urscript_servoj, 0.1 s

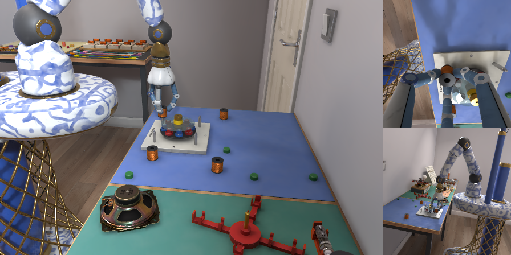R joints -52 34 -21 131 34 20 34, 341 183 76, 0 -1 -100, 84 -54 0, 26, tips 0 -22 146, 19 10 146, -17 10 146. Torso joints 580. Base. Camera 547 -768 471, -10 90 -44, 99 11 1
servoj([-0.9078, 0.5890, -0.3652, 2.2945, 0.5933, 0.3511, 0.6005])
rq_move(209)
set_thumb([0.000, -0.022, 0.146])
set_index([0.019, 0.010, 0.146])
set_middle([-0.017, 0.010, 0.146])
set_torso([0.580])
set_base([0.000, 0.000, 0.0000])

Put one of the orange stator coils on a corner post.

servoj([-0.8548, 0.6340, -0.3071, 2.2896, 0.6278, 0.2999, 0.5631])
rq_move(235)
set_thumb([0.000, -0.007, 0.139])
set_index([-0.002, 0.000, 0.135])
set_middle([0.003, -0.002, 0.135])
set_base([0.000, 0.000, -0.0002])
